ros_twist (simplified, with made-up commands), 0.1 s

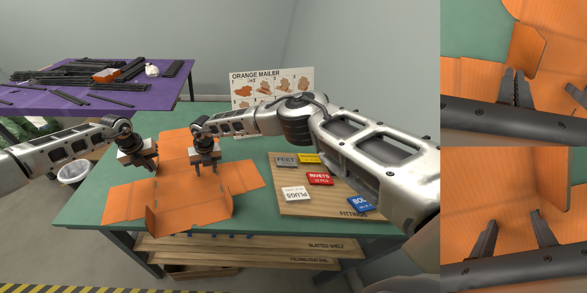R 536 -79 15, 0 0 -100, 0 -100 0, 51. L 567 112 58, 10 -19 -98, 0 -98 19, 4. Base. Head -15 43. Camera 116 -22 527, 71 -19 -67, -26 -97 0

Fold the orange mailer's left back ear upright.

right_twist: {linear: {x: 0.000, y: 0.000, z: 0.000}, angular: {x: 0.00, y: 0.00, z: 0.00}}
right_gripper: {position: 0.052}
left_twist: {linear: {x: -0.120, y: 0.216, z: 0.016}, angular: {x: 0.16, y: 0.14, z: -0.04}}
left_gripper: {position: 0.015}
cmd_vel: {linear: {x: 0.000, y: 0.000}, angular: {z: 0.00}}
head: {pan: 0.00, tilt: 0.00}
